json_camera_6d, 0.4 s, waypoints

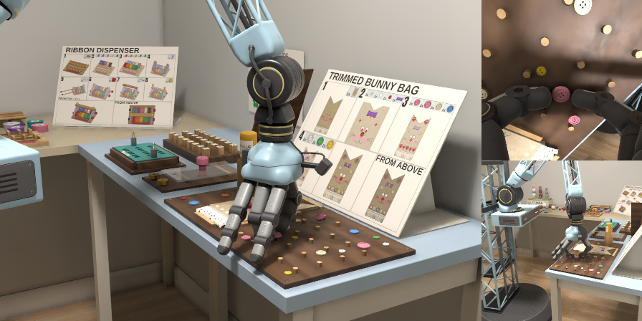R 62 134 1122, 1 97 24, -51 21 -83, 23, tips 0 -25 158, 30 120 161, 0 22 160, -30 124 157. Base. Camera 426, 0 -97 -26
{"arm": {"position": [0.062, 0.134, 1.122], "rotation": [0.858, 0.117, -0.500, -0.513, 0.208, -0.833], "gripper": 0.023, "thumb": [0.000, -0.025, 0.158], "index": [0.030, 0.120, 0.161], "middle": [0.000, 0.022, 0.160], "ring": [-0.030, 0.124, 0.157]}, "base": [0.000, 0.000, 0.000]}

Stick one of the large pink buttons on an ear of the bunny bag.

{"arm": {"position": [0.062, 0.134, 1.122], "rotation": [0.858, 0.117, -0.500, -0.513, 0.208, -0.833], "gripper": 0.013, "thumb": [0.000, -0.020, 0.158], "index": [0.030, 0.124, 0.157], "middle": [0.000, 0.017, 0.160], "ring": [-0.030, 0.124, 0.157]}, "base": [0.000, 0.000, 0.000]}
